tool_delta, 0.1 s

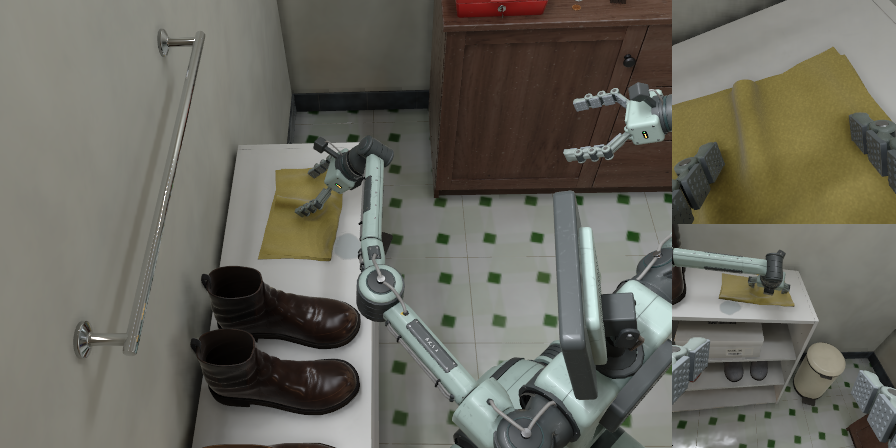R 371 991 921, -83 48 29, 31 -3 95, 116. L -159 1291 1040, -68 72 16, 23 0 97, 106. Camera 1562, -6 81 59, 100 7 0

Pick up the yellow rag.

R500500500 L500500500500500500460
